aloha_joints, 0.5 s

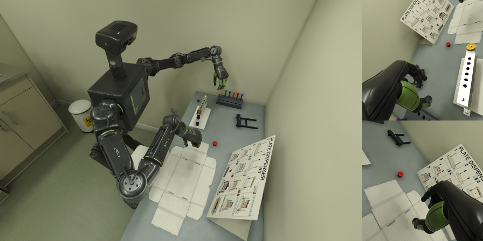R joints 77 48 -79 132 51 -80 64, 414 -104 172, 0 0 -100, 94 33 0, 28, tips 15 17 124, 15 76 125, 6 43 74, -10 40 66, -21 39 59. L joints 57 62 -32 87 94 -86 -34, 500 362 239, -1 0 -100, -62 78 1, 37, tips 15 -21 124, 24 -73 125, 6 -72 125, -10 -40 66, -21 -39 59. Torso joints 425. Base. Camera 465 -635 897, -15 68 -72, 98 22 1
[1.003, 1.081, -0.565, 1.520, 1.638, -1.508, -0.590, 0.38, 0.015, -0.021, 0.124, 0.024, -0.073, 0.125, 0.006, -0.072, 0.125, -0.010, -0.040, 0.066, -0.021, -0.039, 0.059, 1.339, 0.832, -1.375, 2.299, 0.893, -1.397, 1.121, 0.29, 0.015, 0.017, 0.124, 0.015, 0.076, 0.125, 0.006, 0.043, 0.074, -0.010, 0.040, 0.066, -0.021, 0.039, 0.059, 0.425, 0.000, 0.000, 0.000]

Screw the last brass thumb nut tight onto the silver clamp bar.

[1.002, 1.082, -0.564, 1.522, 1.638, -1.508, -0.589, 0.38, 0.015, -0.021, 0.124, 0.024, -0.073, 0.125, 0.006, -0.072, 0.125, -0.010, -0.040, 0.066, -0.021, -0.039, 0.060, 1.340, 0.833, -1.375, 2.301, 0.893, -1.397, 1.122, 0.29, 0.015, 0.016, 0.124, 0.015, 0.077, 0.125, 0.006, 0.043, 0.074, -0.010, 0.040, 0.066, -0.021, 0.039, 0.059, 0.425, 0.004, -0.002, 0.062]
